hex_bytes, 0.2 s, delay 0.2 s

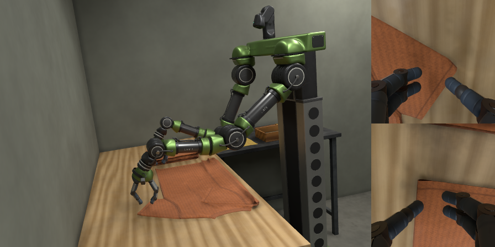R -222 587 1826, -1 100 0, 92 1 40, 26, tips 0 -22 146, 12 21 146, -12 21 146. L -240 585 1307, 0 100 -1, -100 0 -6, 33, tips 0 26 145, 12 -24 146, -12 -24 146. Base. Camera 646, -2 20 98, 99 12 0

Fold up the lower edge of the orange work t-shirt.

7FE7EC810800800800CAF80080080080080080080080080080282281D8097FF800BD3800800800800800800800800800800800800
